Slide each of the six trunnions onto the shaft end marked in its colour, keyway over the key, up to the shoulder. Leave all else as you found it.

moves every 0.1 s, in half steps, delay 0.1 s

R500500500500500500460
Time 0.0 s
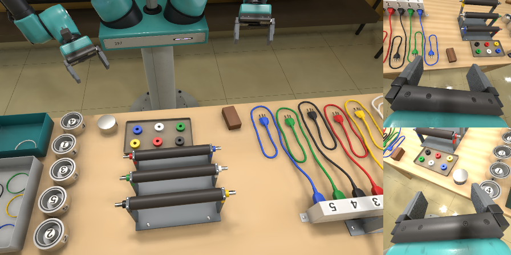C556 R425639397554553434422501437094 L554619412492551414401504512094

R518502493506498498460
R545506481514492497460
R572512470522490499467
R586516467528492502500
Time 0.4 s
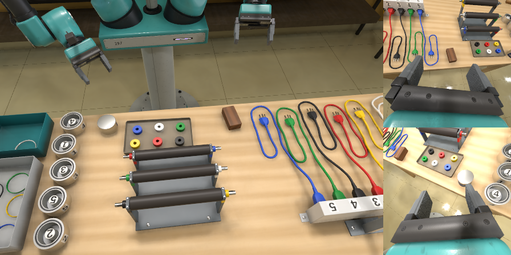C556 R432640394557556440425506435068 L554619412492551414401504512094

R594520464532494504500
R594522462532498506500
R590524461527502510500
R591526459525506514500
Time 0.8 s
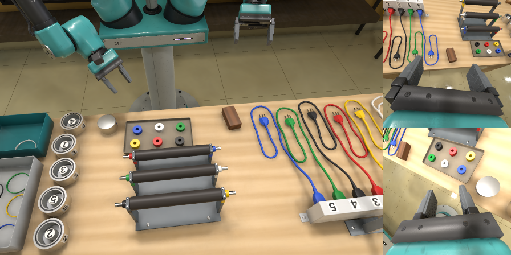C556 R452645386556570456426519435048 L553619412492551415401504512094

R572520468519508513500
R543512483510508509500
R525506489506506504500
R519506489504504504500
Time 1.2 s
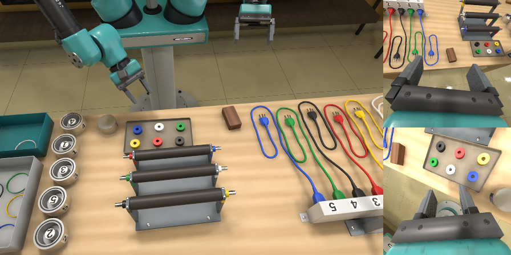C556 R466649380548579463421521442048 L554619412492551415401504512094

R521506491506504504500
R521508491506504504500
R521506489504506504500
R521506487502506504500
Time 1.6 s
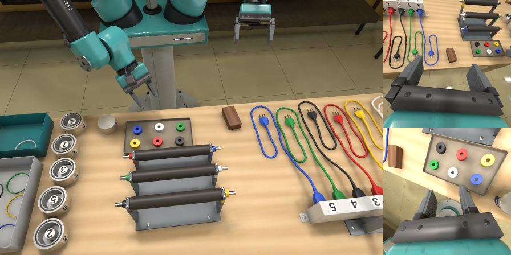C556 R470651378544582464419520445048 L554619412492551415401504512094

R531510484504508506500
R550520475505518512500
R566524468507524516500
R570526464505528516500
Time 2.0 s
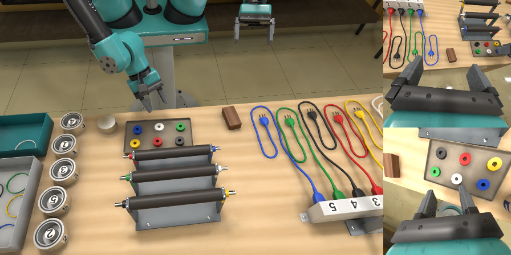C556 R480654374535586464413516454048 L554619412492551414401504512094

R562530468503532516500
R558530471501534516500
R546528475499532516500
R531526482497528512500
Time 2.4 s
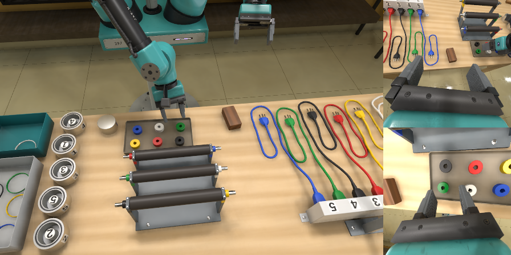C556 R492660367516590460403507477048 L554619412492551415401504512094

R519522489497522510500
R508514494500512506500
R504512498500506504500
R500506500
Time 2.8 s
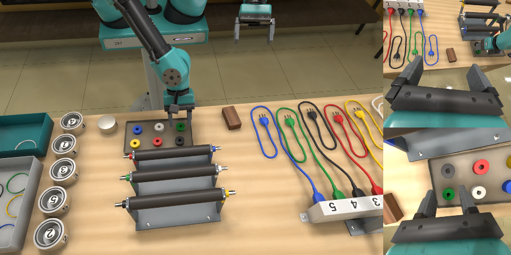C556 R496664365504591458400500490048 L554619412492551414401504512094

hold
hold
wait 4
R500510498500500500491
R500520496
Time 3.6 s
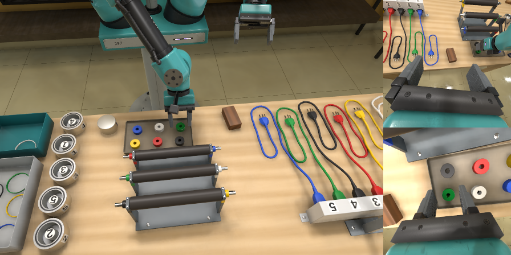C556 R496665365504591458400500491048 L554619412492551414401504512094

R500526498
R500524500
R500518500
R500514500
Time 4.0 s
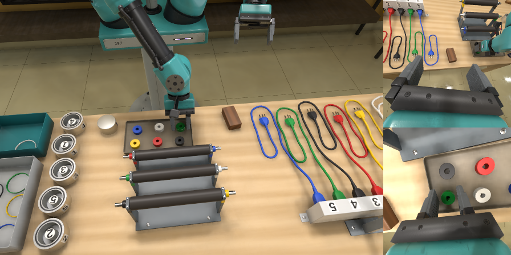C556 R496670364504591458400500491039 L554619412492551414401504512094

R500508500
hold
hold
R502500500500498500460
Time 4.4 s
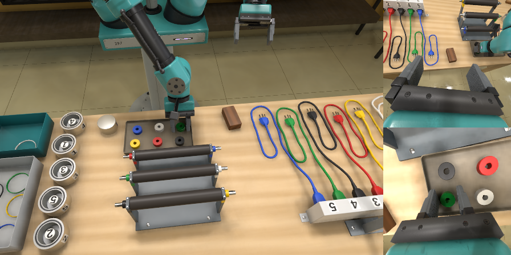C556 R496672364504591458400500491039 L554619412492551414401504512094

hold
R500500500
hold
hold
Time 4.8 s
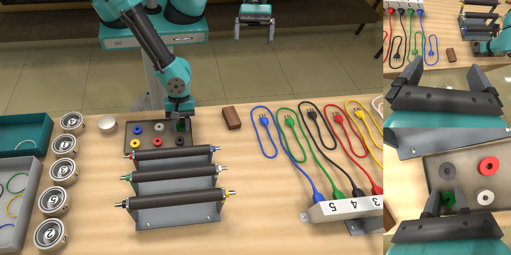C556 R496672364504591458400500490031 L554619412492551414401504512094

hold
R494476496499502490500
R487454491497504480500
R477450487498506474500
R471460484500508470500
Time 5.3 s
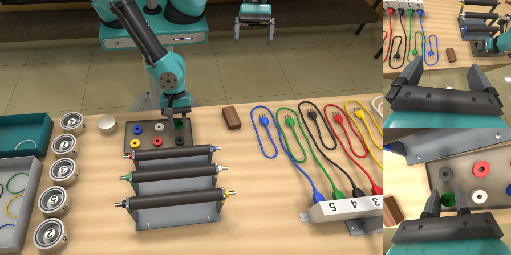C556 R494665363512589456401509492031 L554619412492551414401504512094

R463464478500510464500
R461472478500510464500
R457476475502510466500
R456478473502510466500
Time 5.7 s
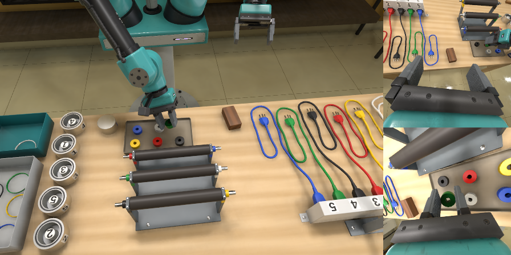C556 R486658359531584455406535499031 L554619412492551414401504512094

R456480471502510466500
R454482471502510466500
R452484469504510466500
R452486469504510466500
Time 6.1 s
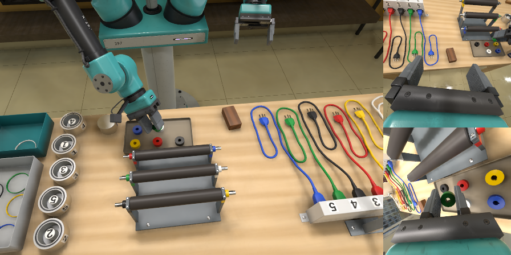C556 R476654352548574453418557507031 L554619412492551414401504512094

R452486467504510464500
R452486465502508464500
R452488463502506466500
R450488463504504466500
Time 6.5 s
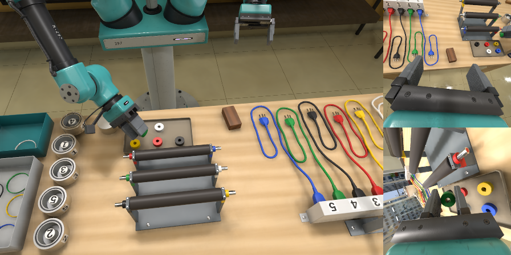C556 R466651345563561452437577514031 L554619412492551414401504512094

R452490463504504464500
R454490459502502464500
R456492457500500464500
R458494457500498464500
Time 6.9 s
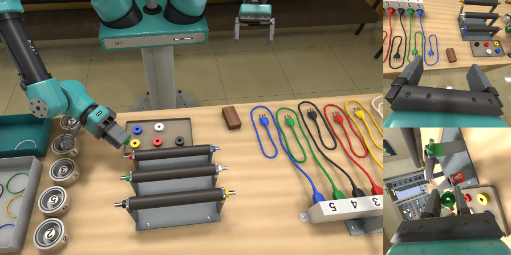C556 R455649336576543452460590517031 L554619412492551414401504512094

R461494456500494464500
R469494454498492466500
R481496451496488468500
R491498449496484470500
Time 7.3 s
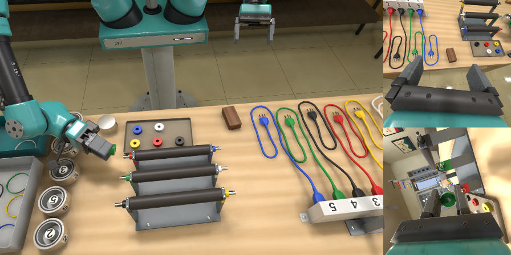C556 R448647326587521456484598515031 L554619412492551414401504512094

R502498460493484476500
R514498469493486482500
R517500477495492490500
R515502485
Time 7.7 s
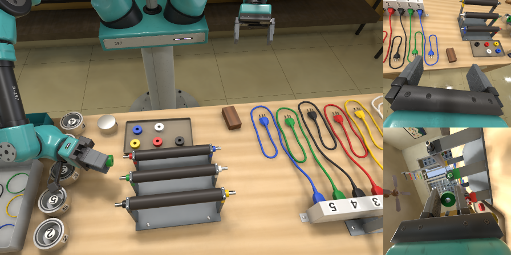C556 R449647318594505466499600510031 L554619412492551415401504512094

R506500494498500500500
R502500498
hold
hold
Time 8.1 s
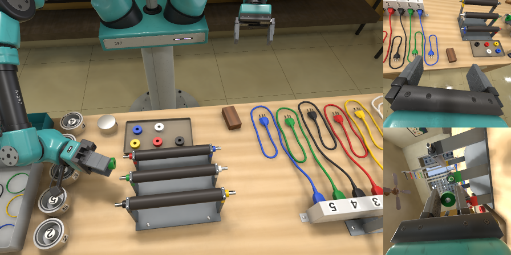C556 R450647317594504467499600509031 L554619412492551414401504512094

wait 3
R503506486502500500500
R504514470504498500500
R506518466506498500500
R508516464506500500500
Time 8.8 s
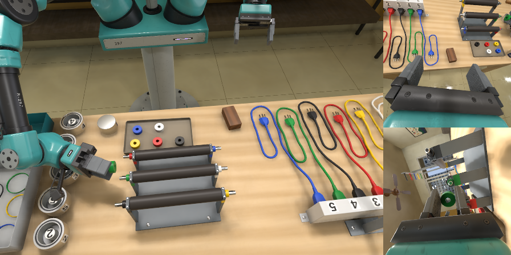C556 R451648314594504468499599510031 L554619412492551414401504512094

R512512473
R515508483504500500500
R514502493
R512500499
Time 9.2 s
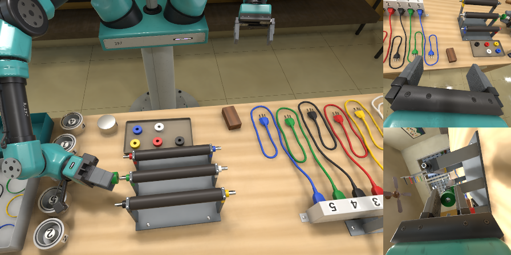C556 R453651308595506468499599514031 L554619412492551415401504512094

R512500501
R514500501
R512500501
R508500500
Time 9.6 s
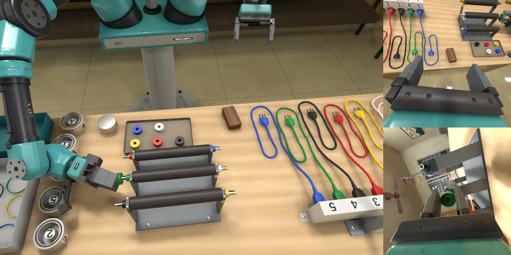C556 R456651308595506468499599514031 L554619412492551414401504512094

hold
hold
hold
R502500500
R506500500
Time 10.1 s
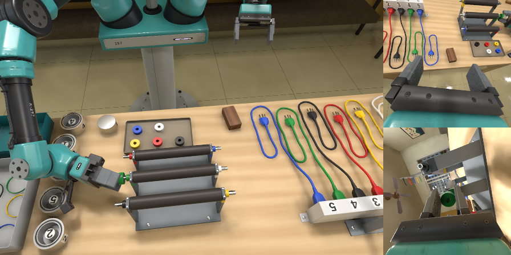C556 R457651308595506468499599514031 L554619412492551414401504512094

R510500501
R510500501
R510500501
R508500500
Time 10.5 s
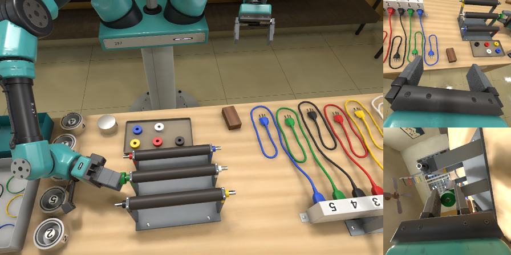C556 R458651308595506468499599514031 L554619412492551414401504512094

hold
hold
R504500500500500500513
hold
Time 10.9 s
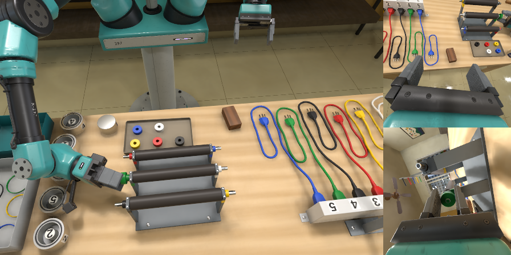C556 R458651308595506468499599514031 L554619412492551414401504512094

hold
hold
R500500500
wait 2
R484500499
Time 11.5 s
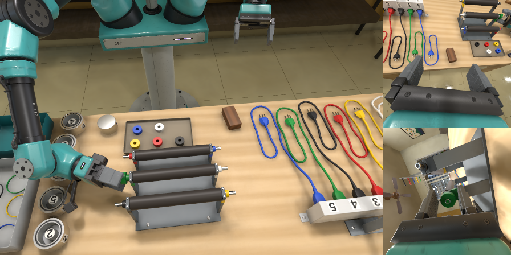C556 R459651308595506468499599514044 L554619412492551414401504512094

R466498500500502500505
R462484504504508506500
R469472510507516514500
R485468515511522521500
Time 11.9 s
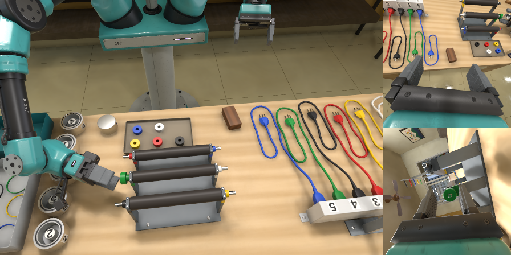C556 R453649308593510464496599516049 L554619412492551414401504512094

R499476518513524525500
R507480522510522527500
R511484525510522529500
R514488527510522531500
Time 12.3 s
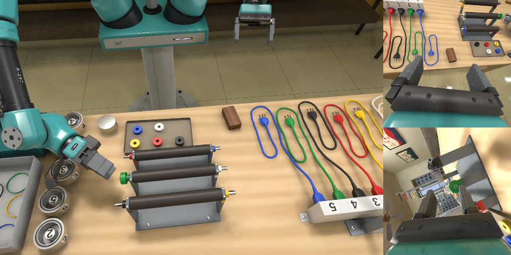C556 R452644313581529450482595526049 L554619412492551414401504512094

R516488529508520533500
R516490529506520532500
R518492531506518532500
R520496531506516532500
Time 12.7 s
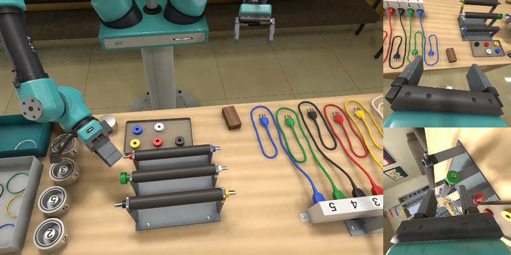C556 R456641319563550440465587536049 L554619412492551414401504512094

R522496531504516534500
R522498533504516534500
R522498535504516536500
R522502533502516536500
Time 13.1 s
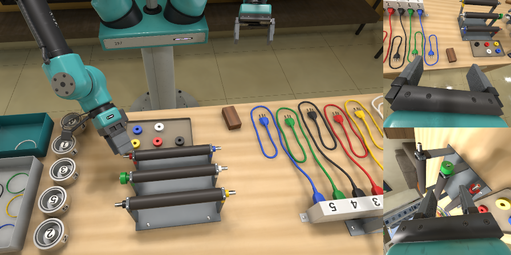C556 R460640326540565436449574543049 L554619412492551415401504512094

R524504534502516536500
R524506534502514536500
R520508531502514536500
R522510531502514536500
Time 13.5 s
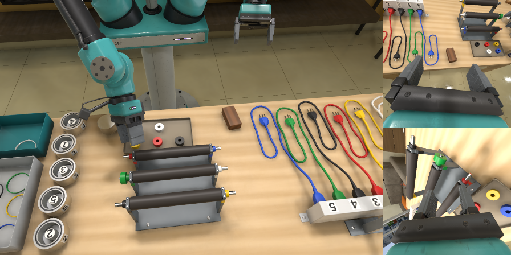C556 R465641334514573433436558551049 L554619412492551415401504512094

R522512531502514536500
R520514529502514536500
R520518529500514536500
R518522527500516536500
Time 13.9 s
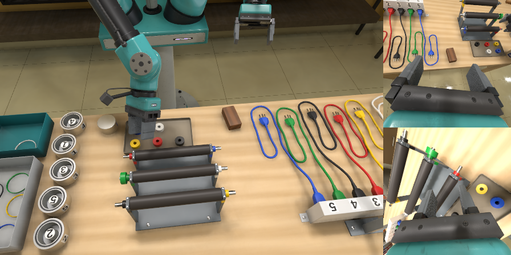C556 R469644340486574434429539559049 L554619412492551415401504512094

R518524527500516536500
R517528525502516534500
R515532523502516534500
R511540521500518534500
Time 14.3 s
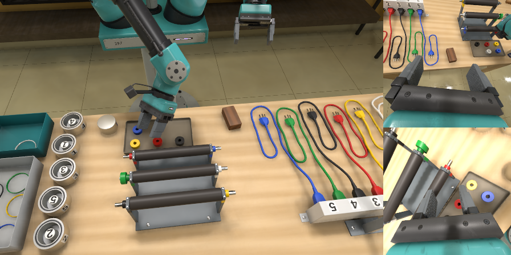C556 R473650346459567438429519568049 L554619412492551415401504512094

R509546519500518534500
R505544514500516528500
R504538508501512520500
R502532504501508512500
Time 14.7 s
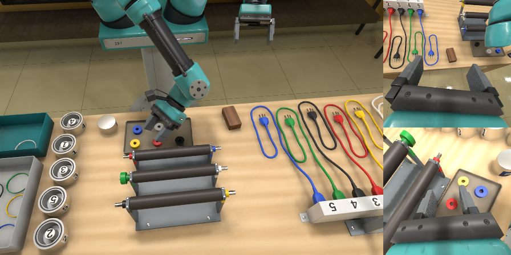C556 R475659350438556445435503576049 L554619412492551415401504512094

R500522502
R500512500
hold
hold
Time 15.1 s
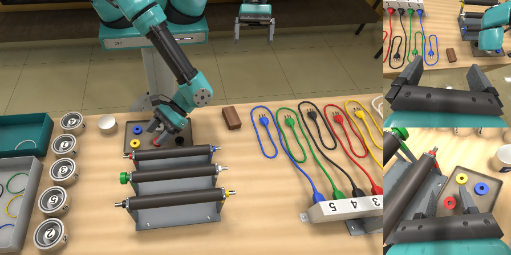C556 R475663350435554447437500578049 L554619412492551414401504512094

hold
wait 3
R498510500500500500491
R498520500
R500526500500502500500
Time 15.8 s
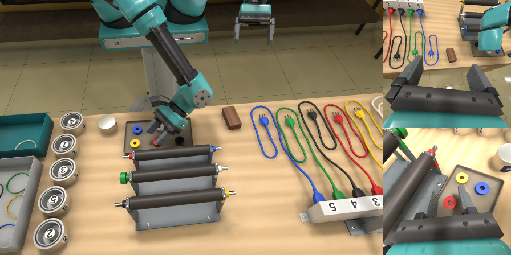C556 R475664350435554447437500578041 L554619412492551414401504512094

R500524500
R500520500
R500514500
hold
